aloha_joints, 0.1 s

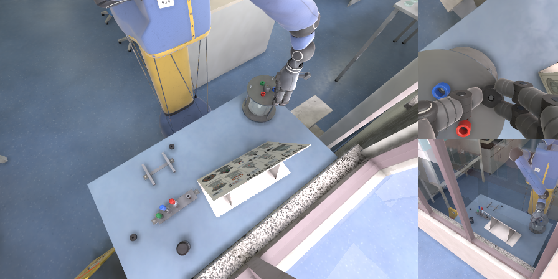R joints 122 -7 -128 99 -44 26 -127, 673 207 193, -1 0 -100, 80 -60 -1, 14, tips 0 -18 176, 15 18 177, -15 19 178. Torso joints 789. Base. Camera 962 -373 922, -35 24 -90, 55 83 0
[2.130, -0.130, -2.237, 1.726, -0.763, 0.449, -2.223, 0.09, 0.000, -0.018, 0.176, 0.015, 0.018, 0.177, -0.015, 0.019, 0.178, 0.789, 0.000, 0.000, 0.000]

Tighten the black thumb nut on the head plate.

[2.081, -0.099, -2.168, 1.714, -0.867, 0.417, -1.812, 0.00, 0.000, -0.002, 0.168, 0.015, 0.005, 0.173, -0.015, 0.007, 0.173, 0.789, 0.000, 0.000, 0.000]
